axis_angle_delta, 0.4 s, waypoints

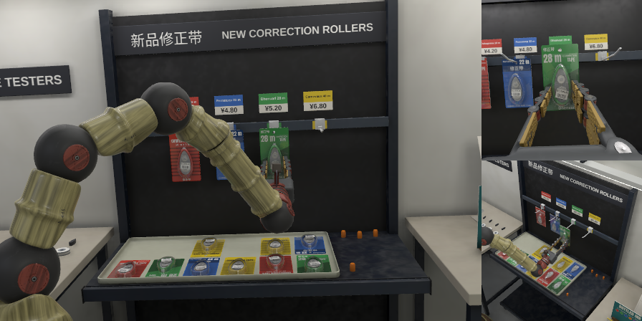R 730 -410 256, 96 8 28, 9 -100 0, 46. Base. Camera -862 -551 566, 97 15 -18, 14 -99 -5

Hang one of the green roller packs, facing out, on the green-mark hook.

position: 1.5 0.2 -0.4; rotation: -0.68 -0.05 -0.74 0.1; gripper: 4.4
base: 0.0 0.0 0.0
